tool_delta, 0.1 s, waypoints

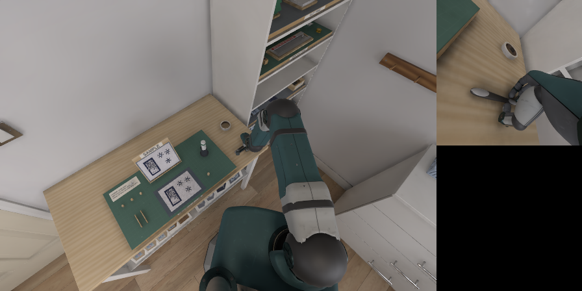R 158 975 564, 11 99 2, -21 0 98, 8, tips 17 30 106, 18 63 107, 6 43 74. Base. Camera 971, 0 86 50, 100 0 0

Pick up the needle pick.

R500500500501506508497t501503498i501495498m500500499 B500500500
